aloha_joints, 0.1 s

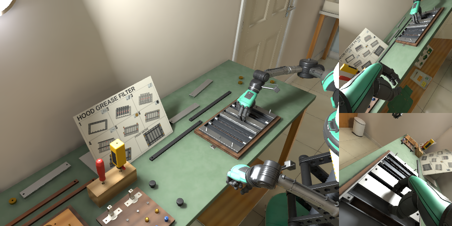R joints 62 66 -53 118 90 -59 -19, 472 -159 32, 2 4 -100, 47 88 5, 33, tips 15 21 124, 23 69 125, 6 69 126, -10 43 56, -22 42 51. L joints 88 88 -62 97 116 -77 -42, 471 405 155, 0 0 -100, -63 78 0, 8, tips 15 -35 124, 24 -58 125, 6 -59 125, -10 -40 66, -22 -39 59. Torso joints 195. Base. Camera 553 1086 991, 20 -76 -62, -97 -26 1
[1.535, 1.544, -1.083, 1.692, 2.022, -1.348, -0.732, 0.09, 0.015, -0.035, 0.124, 0.024, -0.058, 0.125, 0.006, -0.059, 0.125, -0.010, -0.040, 0.066, -0.022, -0.039, 0.059, 1.089, 1.159, -0.928, 2.054, 1.563, -1.034, -0.325, 0.34, 0.015, 0.021, 0.124, 0.023, 0.069, 0.125, 0.006, 0.069, 0.126, -0.010, 0.043, 0.056, -0.022, 0.042, 0.051, 0.195, 0.000, 0.000, 0.000]

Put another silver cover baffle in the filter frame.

[1.535, 1.543, -1.083, 1.692, 2.021, -1.348, -0.731, 0.09, 0.015, -0.035, 0.124, 0.024, -0.058, 0.126, 0.006, -0.059, 0.125, -0.010, -0.040, 0.066, -0.021, -0.039, 0.059, 1.089, 1.163, -0.926, 2.055, 1.568, -1.035, -0.327, 0.36, 0.015, 0.021, 0.124, 0.023, 0.070, 0.125, 0.006, 0.070, 0.125, -0.010, 0.043, 0.056, -0.021, 0.042, 0.051, 0.195, 0.000, 0.000, 0.000]
